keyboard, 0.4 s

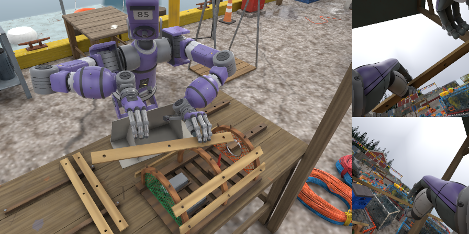R -90 561 582, 20 70 -68, 23 -71 -66, 30, tips 15 25 124, 21 69 126, 4 69 125, -12 70 122. L 96 602 602, 25 33 -91, -16 94 29, 3, tips 15 -37 124, 20 -55 125, 4 -55 124, -13 -53 121. Base. Camera 962, 1 64 77, 100 -2 0

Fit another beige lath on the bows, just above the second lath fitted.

R> a20 f9 w2 k16 q1 l4 x1 L> x3 middle 0 0 1 ring 0 -1 0
